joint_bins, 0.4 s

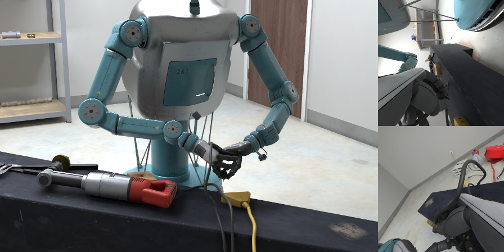R joints 36 35 -58 109 -10 -24 131, 517 -2 513, 12 94 -33, 93 -22 -28, 3, tips 14 35 125, 22 50 125, 2 56 126. L joints 46 29 -59 91 99 -38 -136, 486 -20 449, 51 -59 -63, 66 74 -17, 14, tips 16 -34 123, 26 -57 123, 5 -67 125. Torso joints 15. Camera 1961 -900 1101, -86 43 -27, 45 89 0

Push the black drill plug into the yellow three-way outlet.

131 134 124 116 117 167 117 0 128 128 128 128 128 128 128 128 128 107 129 131 139 107 169 122 0 128 128 129 127 127 130 128 132 126 128
